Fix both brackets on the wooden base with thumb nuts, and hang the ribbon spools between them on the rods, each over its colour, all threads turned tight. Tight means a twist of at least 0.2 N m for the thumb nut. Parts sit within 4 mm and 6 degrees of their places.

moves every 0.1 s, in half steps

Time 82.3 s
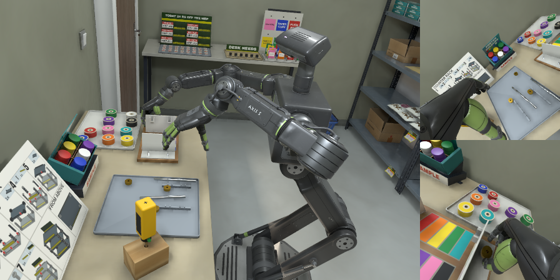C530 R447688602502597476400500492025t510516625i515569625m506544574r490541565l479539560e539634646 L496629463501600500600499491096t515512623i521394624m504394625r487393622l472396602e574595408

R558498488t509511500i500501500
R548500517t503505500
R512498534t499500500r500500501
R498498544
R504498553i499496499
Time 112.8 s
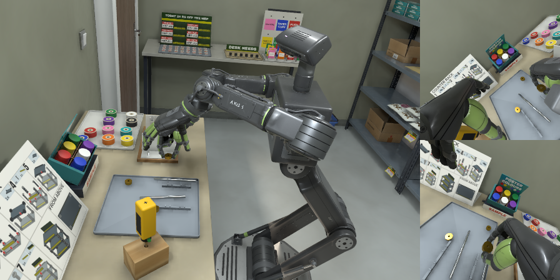C530 R478659501499597475400499502012t515527624i515563625m507544565r490541558l479541553e515621586 L482631462500600500600500492096t515512623i521394624m504394625r487393622l472396602e567586414

R494448594
R491470606500498500500
R489490612498498499500m500501499r500501499l500501499
R489496612498496499500e522506602
R491498613
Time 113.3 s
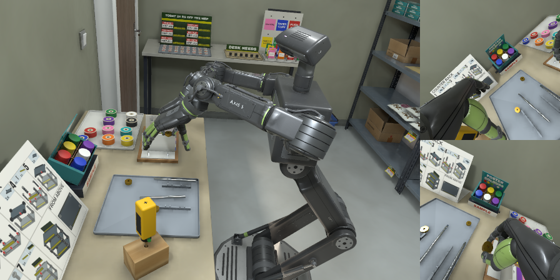C530 R474653530500597474400499499012t515527624i515563625m507545563r490542557l478542551e518621613 L481630463500600500600500492096t515512623i521394624m504394625r487393622l472396602e567586414

R492498612r499501499
R492500612501498498500
R491498613
R491498613500498500500e550504580
R489498612500498500500e555502576
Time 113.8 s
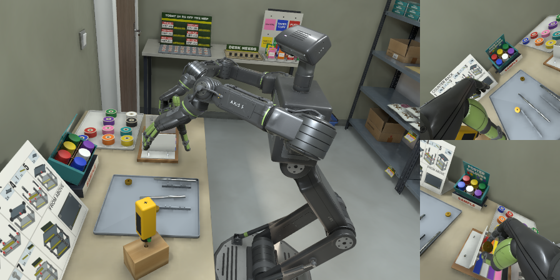C530 R472654560500597475400500498012t515527624i515563625m507545563r490542556l478542551e530624637 L481630463500600500600500492096t515512623i521394624m504394625r487393622l472396602e567586414

R491496613500498500500e556502567
R491496613500498500500e558506561
R491498613500498500500e556506553
R490502611500498500500e557504549
R490518608500498500500
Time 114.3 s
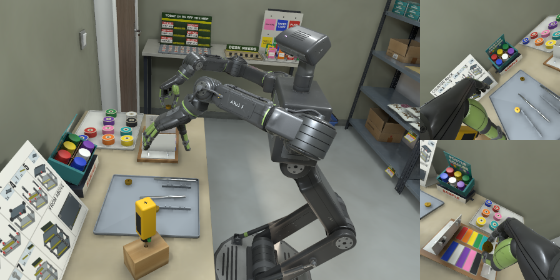C530 R469654590501597475400500496012t515527624i515563625m507545563r490542556l478542551e546625653 L481630463500600500600500492096t515512623i521394624m504394625r487393622l472396602e567587414

R491536602500498500500
R495564578500498500500
R497586553500498500500
R499590528500498500500
R499580509
